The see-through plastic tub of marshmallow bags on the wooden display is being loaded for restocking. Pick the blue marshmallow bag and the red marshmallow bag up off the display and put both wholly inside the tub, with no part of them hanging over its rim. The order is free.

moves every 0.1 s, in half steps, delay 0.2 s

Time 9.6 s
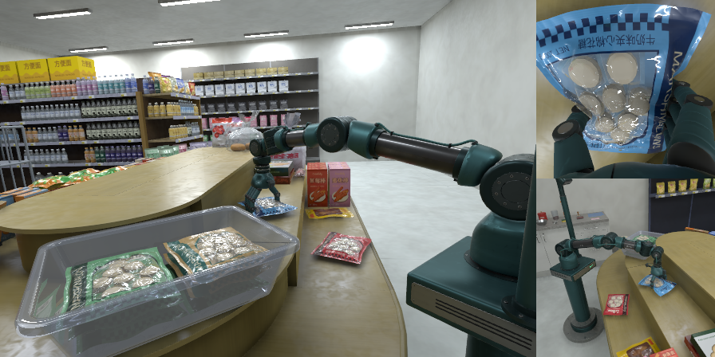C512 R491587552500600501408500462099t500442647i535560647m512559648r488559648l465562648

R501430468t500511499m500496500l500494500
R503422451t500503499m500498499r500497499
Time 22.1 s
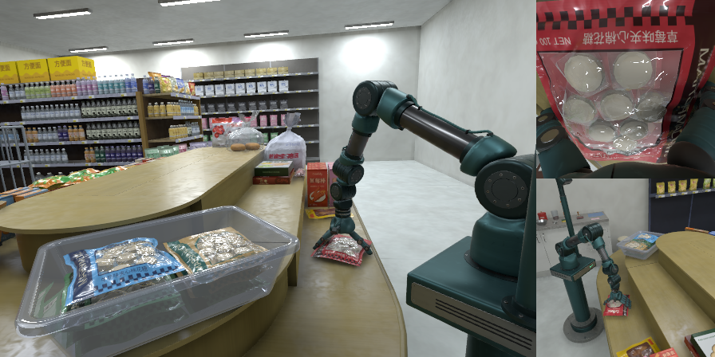C512 R566630532500600500412500547126t500398625i535601629m512601629r488603629l465601629

Rm500502499
Rm500501499l500499500
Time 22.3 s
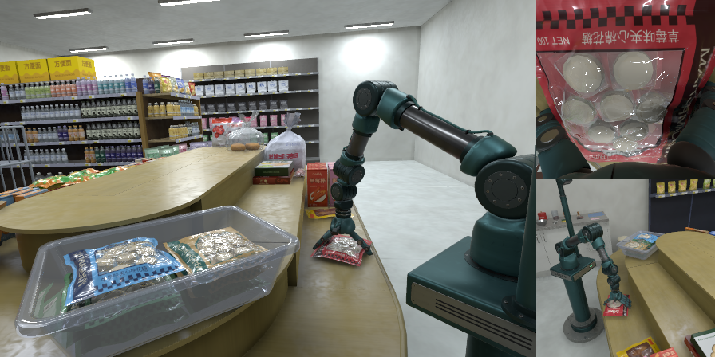C512 R566630532499600501412499547126t500397624i535601629m512601629r488603629l465601629

Ri500499500
hold
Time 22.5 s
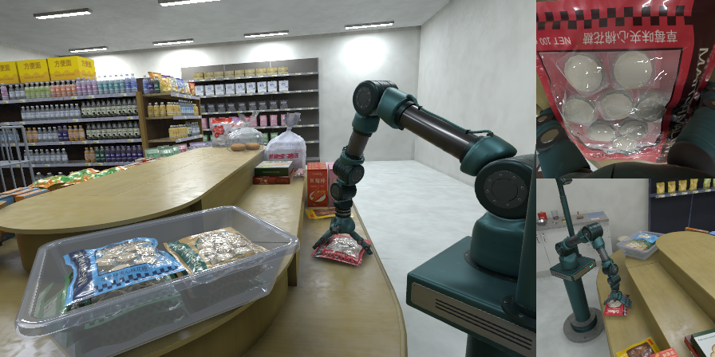C512 R566630532499600500412499547126t500397624i535603628m512601629r488603629l465603628

R502500499t500502502i500497502m500498502r500497502l500498501
R502498499t500501501i500501500m500499500r500499500
R502496499t500508507i500498502m500496503r500497503l500497503
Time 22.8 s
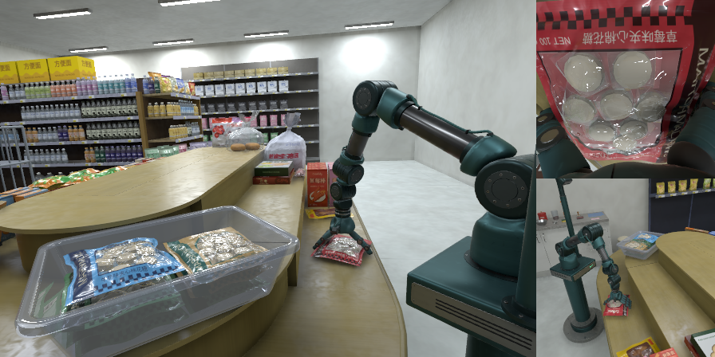C512 R566630532500600500412500547126t500397624i535602629m512602629r488603629l465601629

R500494500t500516511i500494504m500494504r500494504l500494504
R500494500t500520513i500491506m500492506r500492506l500492506
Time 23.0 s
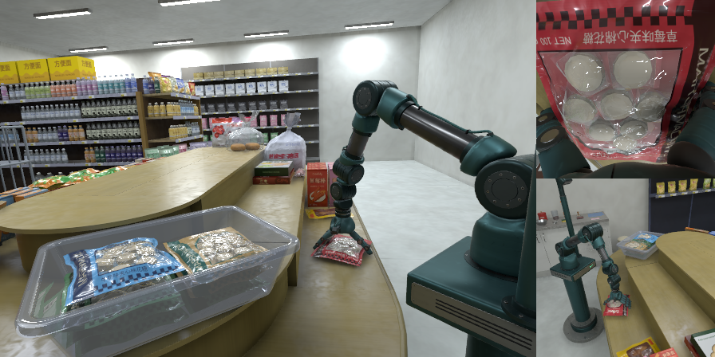C512 R566630532500600500412499547126t500398625i535601629m512601629r488601630l465600630

R500494500t500519511i500492505m500492505r500492505l500492505
R500494500t500517509i500493504m500492504r500493504l500492504
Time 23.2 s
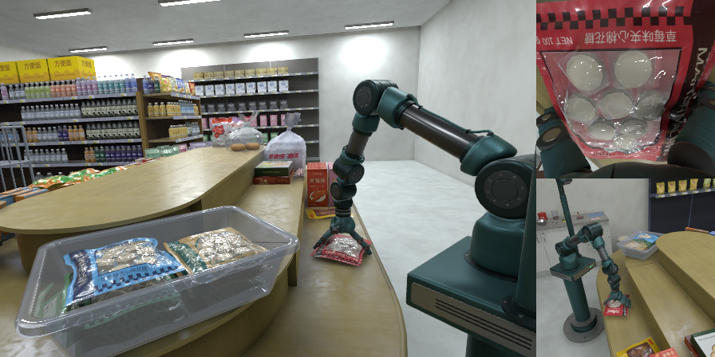C512 R567629532500600500412500547126t500403629i535599631m512598632r488599631l465598632

R500496500t500515508i500493503m500493503r500493503l500493503
R500496500t500516508i500492504m500493504r500492504l500492504
